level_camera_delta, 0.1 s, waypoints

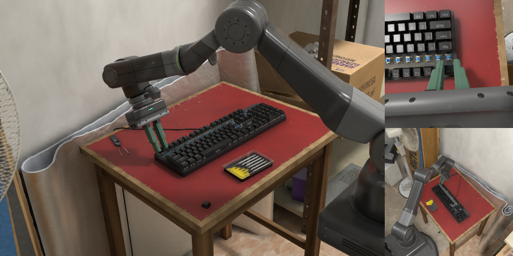R -120 662 1075, 32 88 -35, -73 -1 -69, 15. Base. Camera 710, -2 49 87, 100 5 0

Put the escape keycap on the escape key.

R500502500501500500497 B500500500
